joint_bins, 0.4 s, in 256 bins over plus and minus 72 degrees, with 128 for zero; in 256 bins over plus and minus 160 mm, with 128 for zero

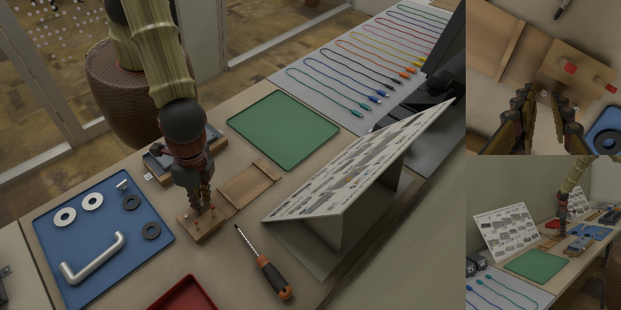R joints 29 20 34 87 0 40 -47, 536 -285 861, 0 0 -100, 30 -95 0, 20. Torso joints 192. Base. Camera 826 -517 1479, -39 50 -77, 80 60 -1

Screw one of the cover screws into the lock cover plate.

128 128 128 128 128 127 128 38 128 128 128 128
